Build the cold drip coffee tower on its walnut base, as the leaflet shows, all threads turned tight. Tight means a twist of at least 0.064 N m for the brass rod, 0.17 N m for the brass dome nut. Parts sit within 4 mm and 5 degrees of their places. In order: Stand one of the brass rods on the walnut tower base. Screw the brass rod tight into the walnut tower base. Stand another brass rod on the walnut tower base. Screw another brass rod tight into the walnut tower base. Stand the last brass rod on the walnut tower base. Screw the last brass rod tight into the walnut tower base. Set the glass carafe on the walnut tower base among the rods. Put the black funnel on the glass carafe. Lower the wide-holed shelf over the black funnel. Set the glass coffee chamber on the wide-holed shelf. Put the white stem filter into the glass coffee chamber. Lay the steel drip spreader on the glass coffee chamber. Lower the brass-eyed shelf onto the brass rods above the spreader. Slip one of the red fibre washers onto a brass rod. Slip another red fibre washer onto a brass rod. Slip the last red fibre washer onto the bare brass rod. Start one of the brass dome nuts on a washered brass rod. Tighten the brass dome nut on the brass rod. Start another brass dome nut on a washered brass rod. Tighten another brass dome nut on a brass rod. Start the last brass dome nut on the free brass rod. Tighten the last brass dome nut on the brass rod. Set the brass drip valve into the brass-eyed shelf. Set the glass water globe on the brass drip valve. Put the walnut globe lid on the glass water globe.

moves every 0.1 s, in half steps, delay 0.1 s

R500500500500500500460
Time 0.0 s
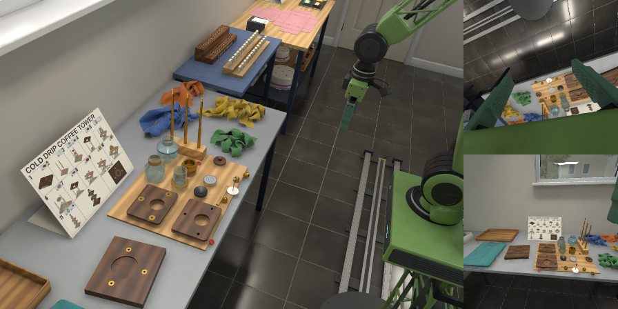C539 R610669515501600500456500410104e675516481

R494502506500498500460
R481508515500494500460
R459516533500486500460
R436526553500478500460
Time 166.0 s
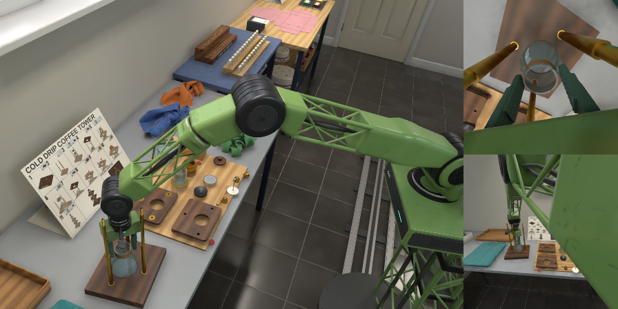C539 R444773454500600500414500449060e532636471

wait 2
R500484500
R500464500
R500436500
R502416500
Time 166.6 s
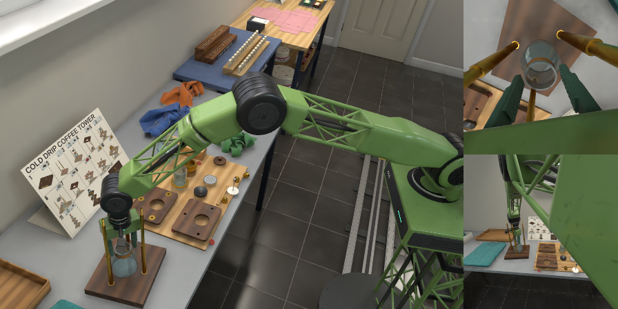C539 R444769454500600500414500449062e533633471

R502402500
R502398500
R507402509
R521410520
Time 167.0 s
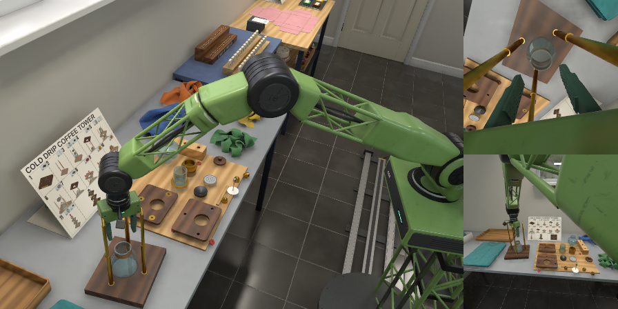C539 R445749455500600500414500449062e538619472

R543436537500498500500
R562468553500498500510
R575500568500498498500
R583520576500498498500
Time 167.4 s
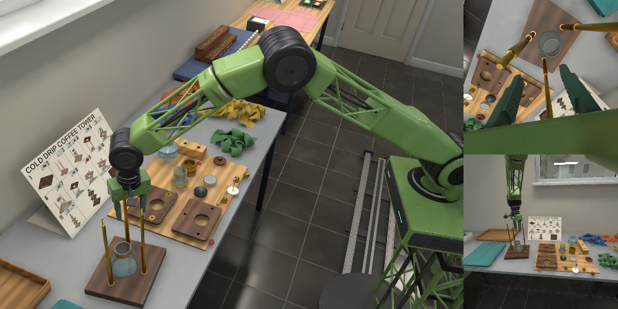C539 R451735460500600500414500449062e545603477

R586530581500496500500
R588532585
R583532591502498500500
R575534596502496498500
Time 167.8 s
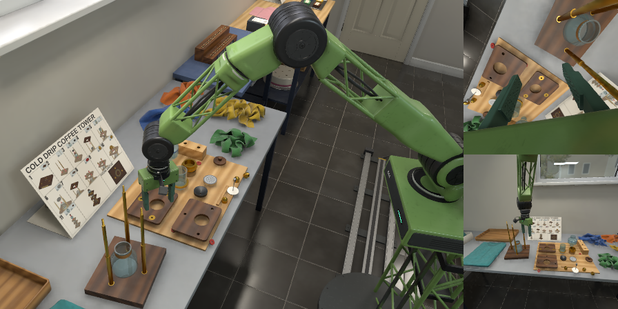C539 R472740479499600499415499447072e551592487

R569534599
R562534605500498498500
R552534608500498500500
R544534612500496500500
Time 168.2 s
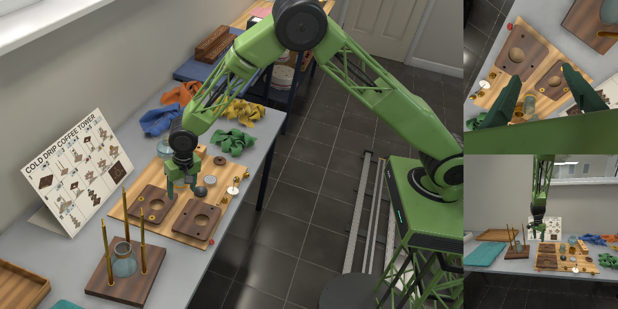C539 R487748501500600500417500445072e552589501

R537534615
R533534619
R529536619500498500500
R526544612502496500500
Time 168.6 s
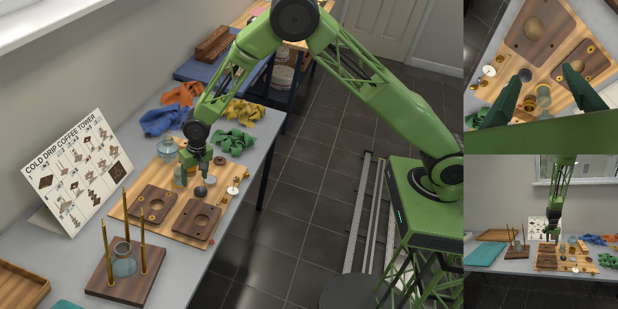C539 R495754523500600500418500443072e552591519

R523568596
R517590573500498500500
R509600545
R504596520
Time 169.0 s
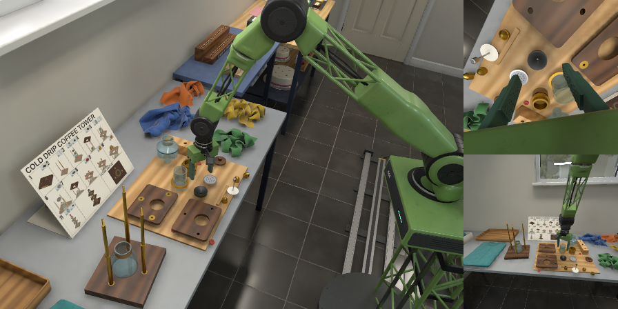C539 R500769547500600500419500441072e549601536

R502572504502500500500
R500546500
R500520500
hold
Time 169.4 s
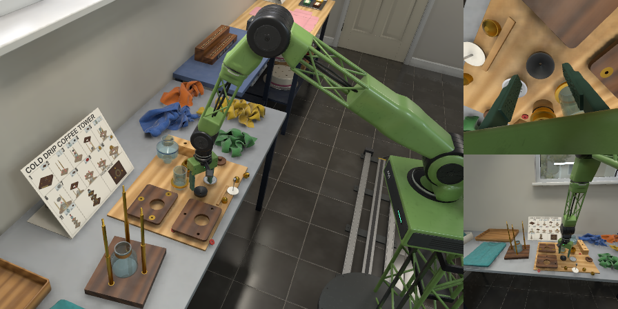C539 R501785550500600500419500441072e542614539

R500500500
hold
R500502500
R500516500
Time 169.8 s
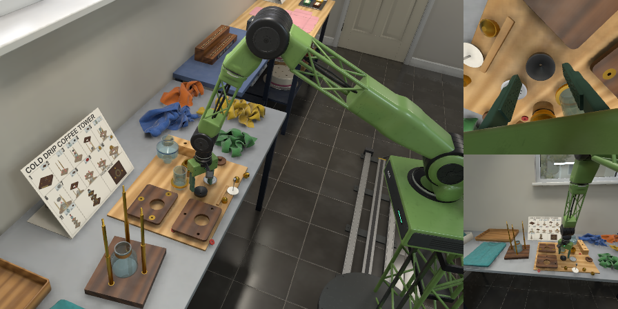C539 R501786550500600500419500441072e542615539

R500530498500498500500
R500538498
R502536500
R500524500
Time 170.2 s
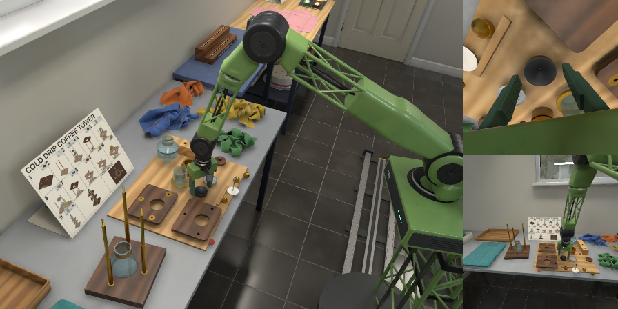C539 R501792549500600500420500441072e540620540

R500512500
R500504500
hold
R500500500500500500460
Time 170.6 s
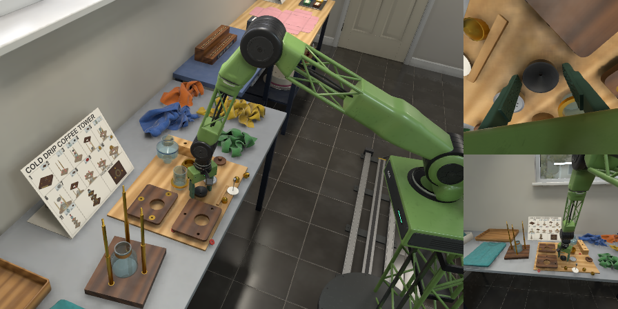C539 R501795549500600500420500441072e539623540

R500500500500500500460
R500500500500500500460
R500500500500500500460
R500500500500500500460
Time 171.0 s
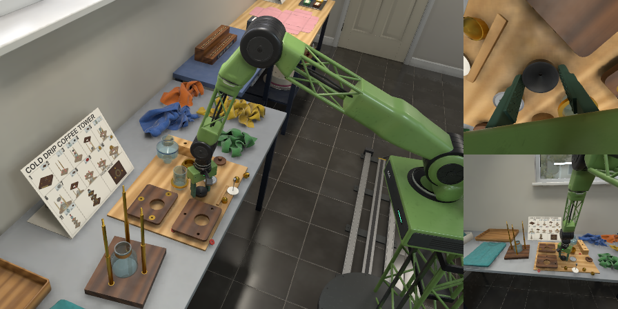C539 R501795549500600500420500441055e539623540

R500500500500500500490
R500500500500500500490
R500500500500500500490
hold
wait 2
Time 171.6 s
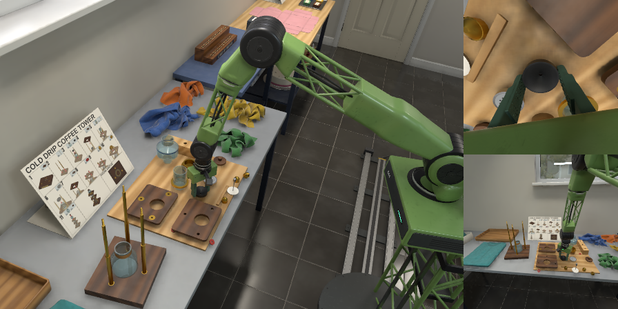C539 R501795549500600500420500441055e539623540

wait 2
R500484500
R500464500
R502434498
R500412496
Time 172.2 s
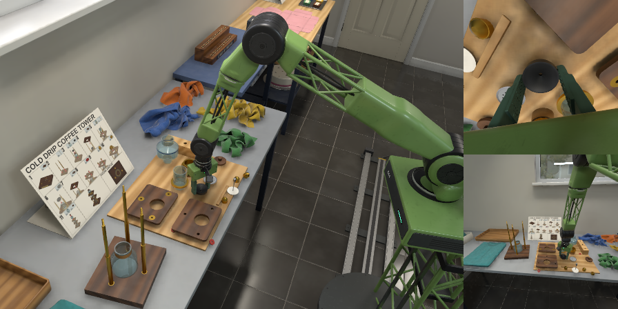C539 R501792549500600500420500441055e540620540

R497404486
R492406471500502498500
R488418449
R483430431500504500500
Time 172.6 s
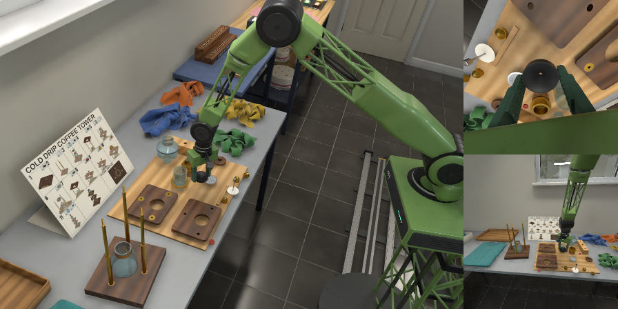C539 R500770545500600500419500441055e547603535

R479446410
R476456396500504500500
R472460388500506500500
R468462385498506500500
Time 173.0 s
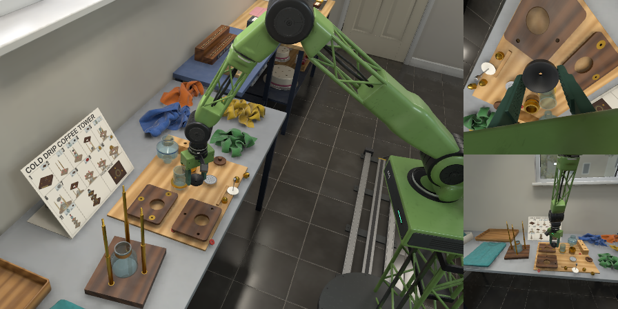C539 R496759528500600501418500443055e550594520

R463460385498506500500
R454458388500506500500
R448458392500506500500
R440460397498506500500
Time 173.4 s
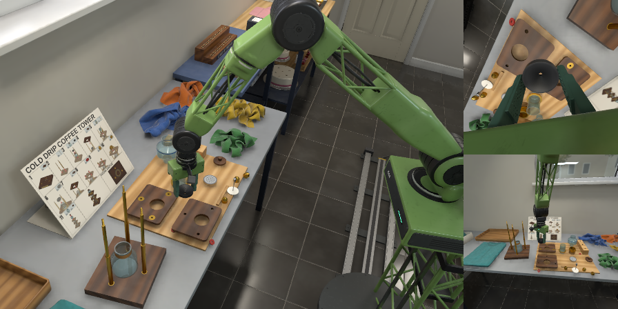C539 R488750503500600501415500447055e551590502

R431460403498506500500
R425460406500506502500
R419462410500506502500
R414462415
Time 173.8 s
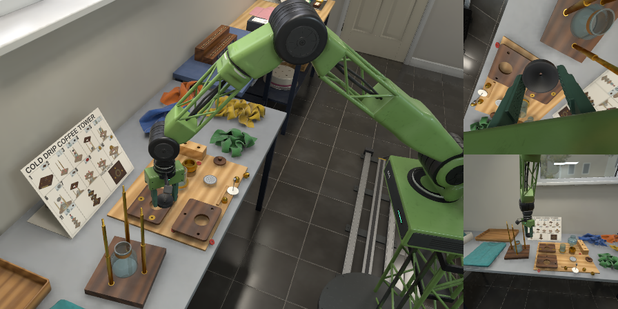C539 R473742481500600500413501451055e551592488

R410464419500504500500
R410472421500506500500
R421498432500506502500
R436534445498504502500
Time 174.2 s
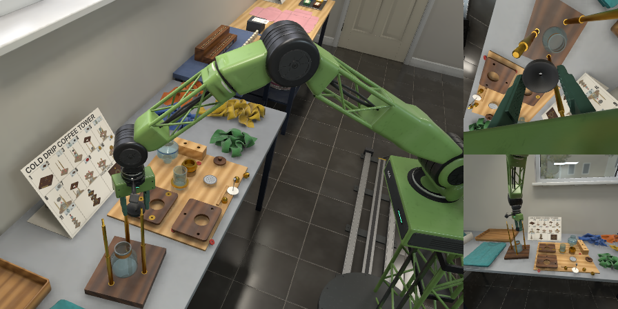C539 R454734463501600501411501455055e546602478

R459570465
R479596482
R494602496
R498596500
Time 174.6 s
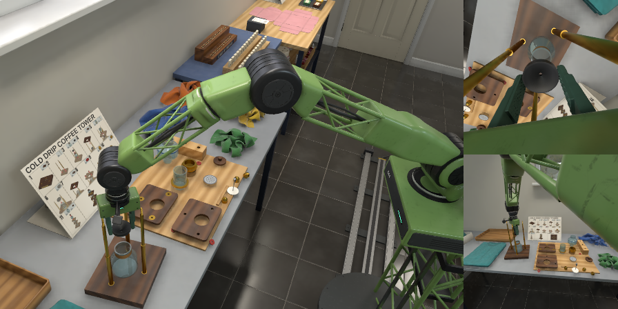C539 R444747454501600500410501456055e538618472

R500572500
R502548500
R502520500
hold
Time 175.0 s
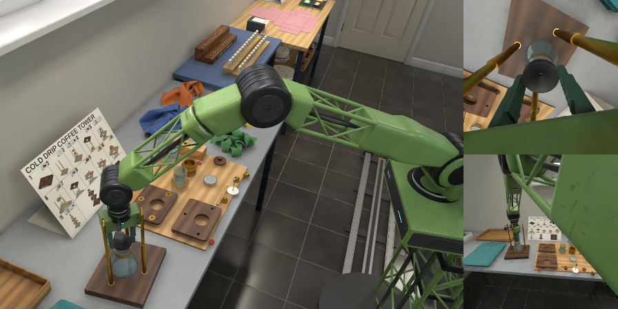C539 R444763454500600500410500456055e534629471

R500500500
hold
R500502502
R500510502502500500500
R500518502
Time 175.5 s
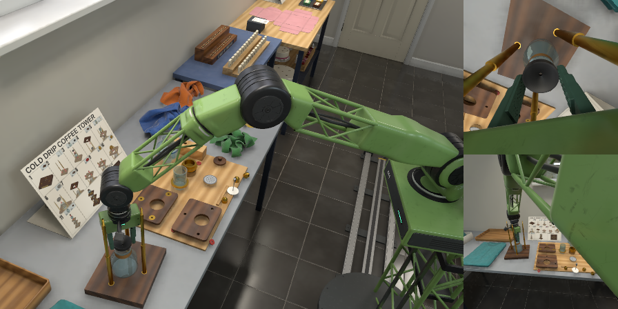C539 R444764454500600500410500456055e534629471

R498520500
R498516500500500502500
R500512500
R500508500
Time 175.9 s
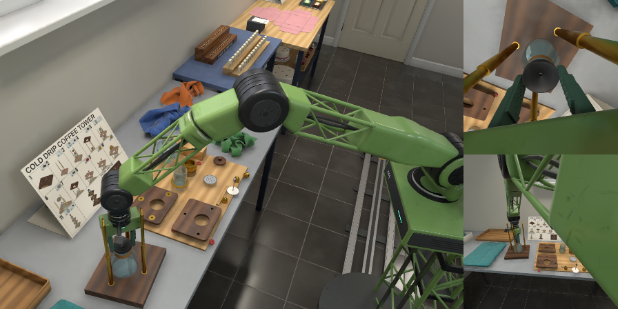C539 R444768455500600501410500456055e533632471

R500504500
hold
hold
R500502500500500500511
hold
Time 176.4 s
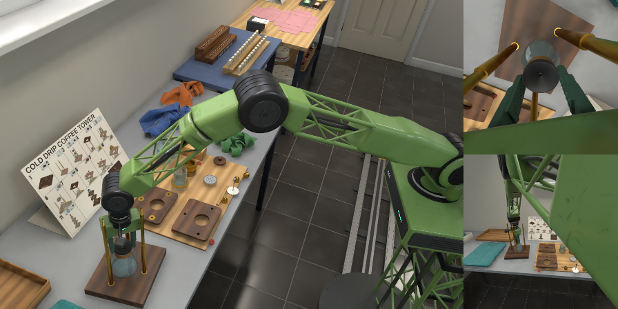C539 R444769455499600501410500456055e533632471

hold
hold
hold
hold
R500482500
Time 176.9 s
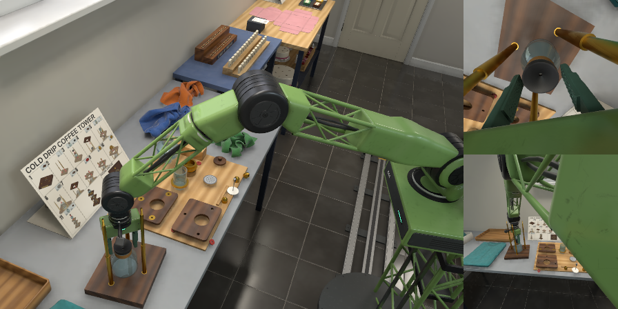C539 R444769455499600500410499456066e533632471

R500462500
R500432500
R500412500
R502400500
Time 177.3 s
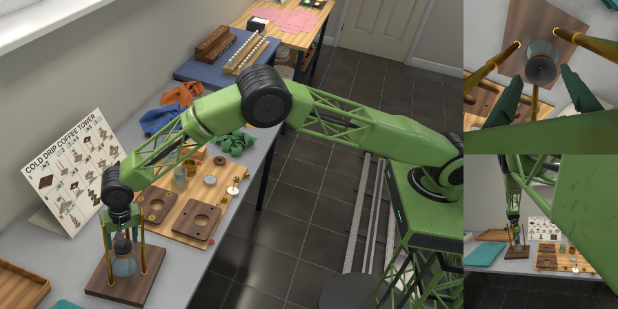C539 R444763455499600501410499456066e535627471

R500396500
R500396500
R502398500500498498500
R510404507500490498500
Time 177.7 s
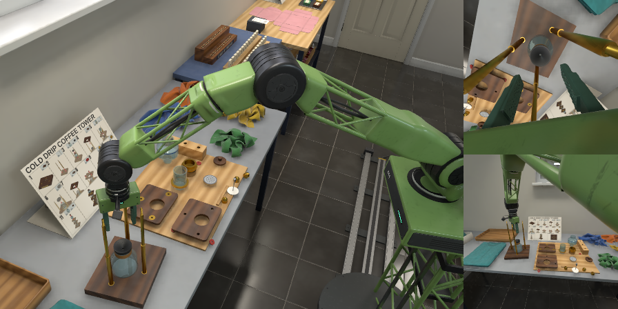C539 R444739455499600500410499456066e541613472

R523420516500478500500
R544456531500460500500
R559496545500444500476
R566534553500434498500
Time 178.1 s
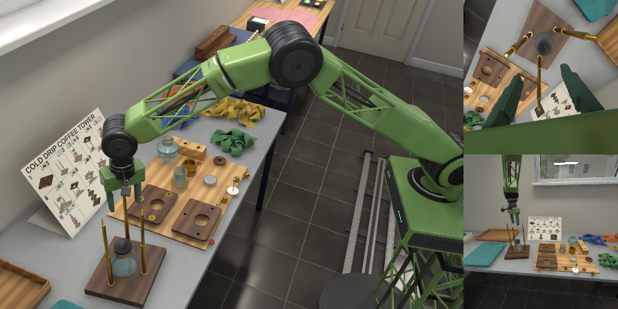C539 R450722458499600500419499441066e548599475

R572552556500430498500
R574558556500428500500
R574560554500428500500
R574558556500428498500
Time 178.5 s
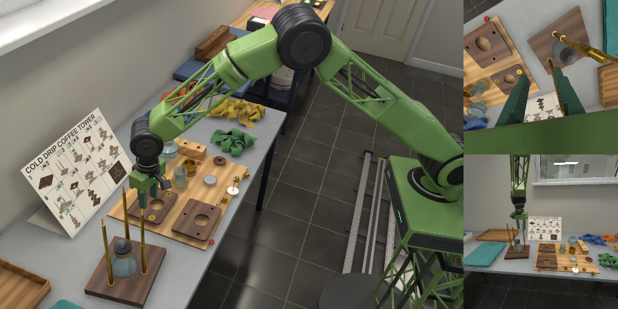C539 R465732470499600500459500409042e552592482

R572560556502428498500
R572560556502428500500
R574560554500428500500
R574560556500428498500
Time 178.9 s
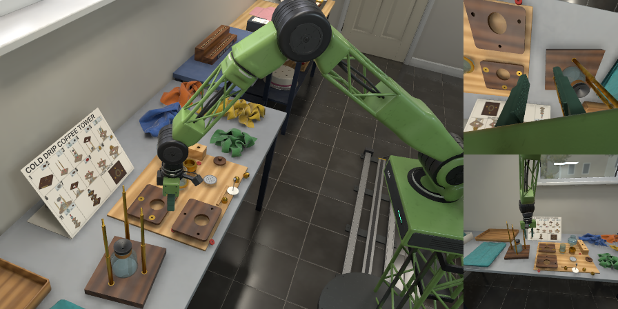C539 R481745482499600500512500401042e552590488

R572560556500428498500
R572560556500428498500
R574560554502430500500
R572568554502430500500
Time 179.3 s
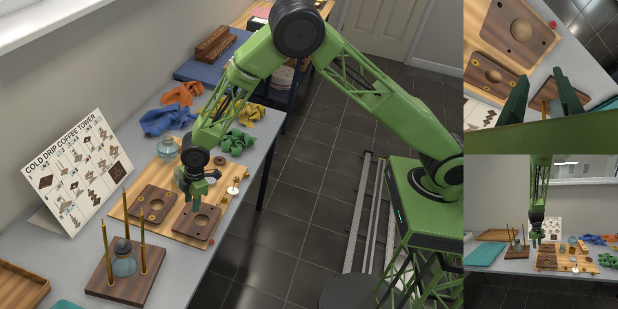C539 R497758494500600500562500421042e550592496

R570578551500432500500
R555590542500446498500
R536592529500464498500
R517576513500482500500
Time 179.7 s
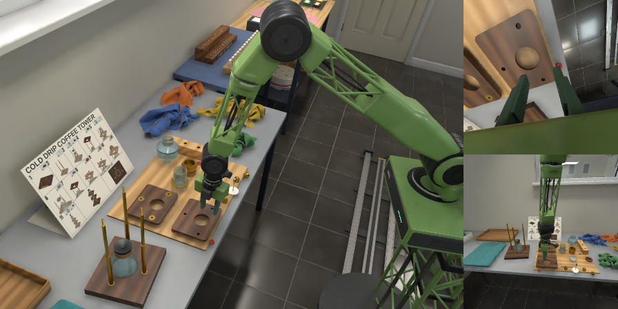C539 R511775505500600500591500459042e545601504

R506550504500494500500
R502522500
hold
hold
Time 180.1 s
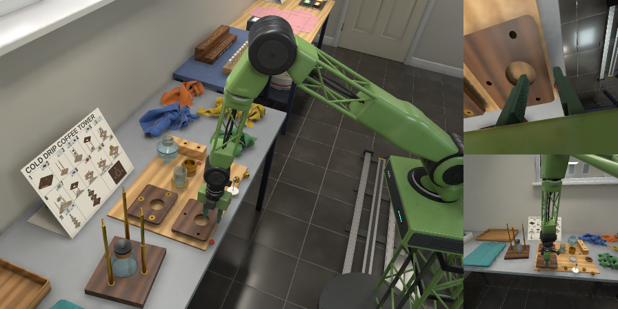C539 R514787507500600500594500467042e540611506

hold
R498518498
R498536498502498500500
R500546498
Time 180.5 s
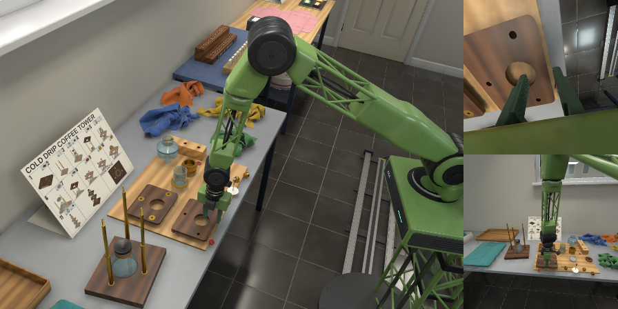C539 R514788507500600500594500467042e539612506

R500542500
R500524502
R500508500
hold
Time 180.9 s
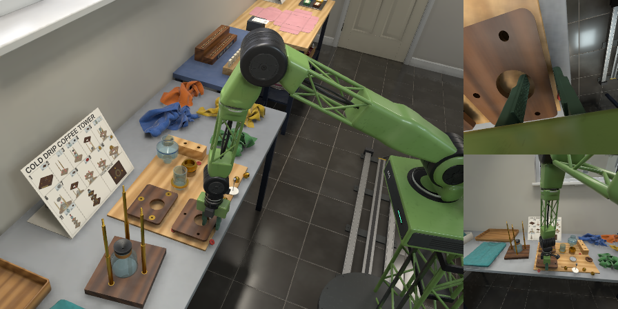C539 R513796506500600501595500467042e535619506

R500500500500500500460
R500500500500500500460
R500500500500500500461
R500500500
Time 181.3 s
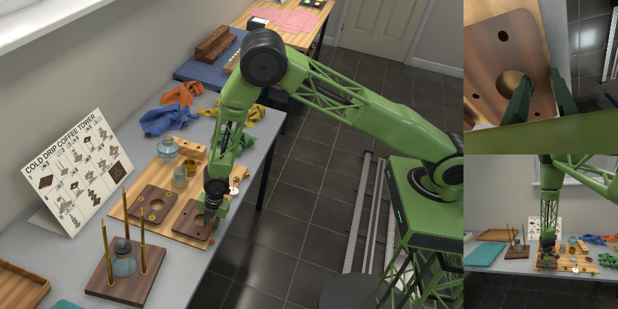C539 R513796506500600501595500467033e535619505

hold
hold
hold
hold
R500484500
